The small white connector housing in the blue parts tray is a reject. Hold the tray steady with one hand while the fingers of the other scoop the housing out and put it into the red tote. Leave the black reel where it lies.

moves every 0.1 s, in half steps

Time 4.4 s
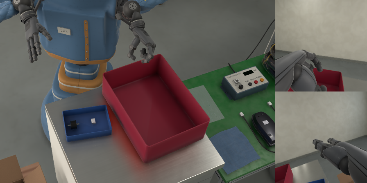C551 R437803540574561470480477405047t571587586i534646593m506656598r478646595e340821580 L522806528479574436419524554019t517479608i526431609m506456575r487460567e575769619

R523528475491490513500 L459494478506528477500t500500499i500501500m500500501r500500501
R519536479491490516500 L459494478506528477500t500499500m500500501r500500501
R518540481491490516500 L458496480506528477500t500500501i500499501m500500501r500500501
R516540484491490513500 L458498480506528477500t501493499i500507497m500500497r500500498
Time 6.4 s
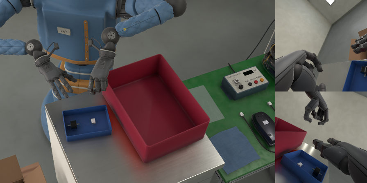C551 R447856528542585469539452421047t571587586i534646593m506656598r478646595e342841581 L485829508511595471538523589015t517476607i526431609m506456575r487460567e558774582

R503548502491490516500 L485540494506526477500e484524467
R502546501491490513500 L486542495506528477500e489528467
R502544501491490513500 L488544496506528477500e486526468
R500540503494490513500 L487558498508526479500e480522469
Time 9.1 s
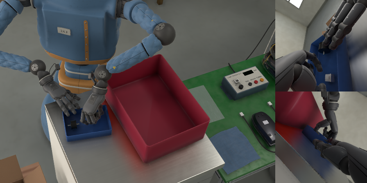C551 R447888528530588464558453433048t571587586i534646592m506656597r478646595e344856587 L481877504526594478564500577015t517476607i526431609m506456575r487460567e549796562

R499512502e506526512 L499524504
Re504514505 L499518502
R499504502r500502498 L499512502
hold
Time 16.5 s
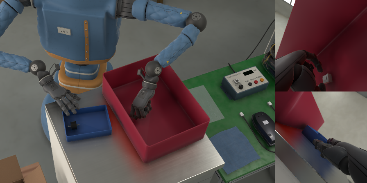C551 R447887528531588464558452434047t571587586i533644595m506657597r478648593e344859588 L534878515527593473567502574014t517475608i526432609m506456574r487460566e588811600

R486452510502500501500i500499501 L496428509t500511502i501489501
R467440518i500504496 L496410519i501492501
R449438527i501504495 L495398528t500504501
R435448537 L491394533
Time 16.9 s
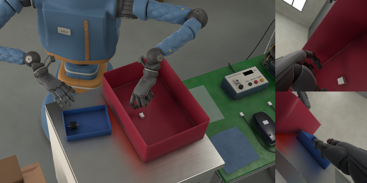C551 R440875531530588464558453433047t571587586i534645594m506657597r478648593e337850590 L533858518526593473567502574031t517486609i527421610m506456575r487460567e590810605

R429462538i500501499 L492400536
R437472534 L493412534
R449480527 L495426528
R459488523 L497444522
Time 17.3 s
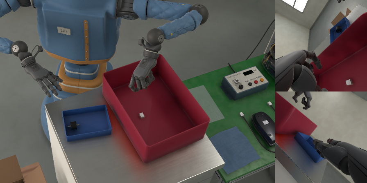C551 R426869538530588464558453433048t571587586i534645594m506657597r478648593e325843600 L532839525526593473567502574031t517486609i527421610m506456575r487460567e590807609

R471492516 L497460515
R484494508 L499480509
hold
hold
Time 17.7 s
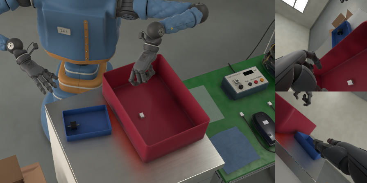C551 R422868540530588464558453433048t571587586i534646593m506657597r478648593e322841604 L531834527527593473567502574031t517486609i527421610m506456575r487460567e590806609

hold
hold
hold
hold
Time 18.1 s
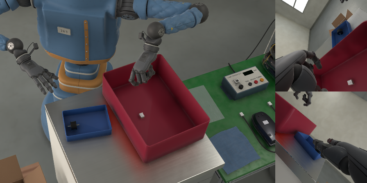C551 R422868540530589465558453433048t571587586i534646593m506657597r478648593e322841604 L531834527527593473567502574031t517486609i527421610m506456575r487460567e590806609

hold
hold
L498496503
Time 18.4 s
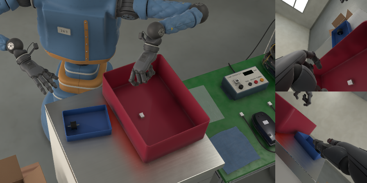C551 R422868540530589465558454433048t571587586i534646593m506657597r478648593e322841604 L531834527527593473567502574031t517486609i527421610m506456575r487460567e590806609

done
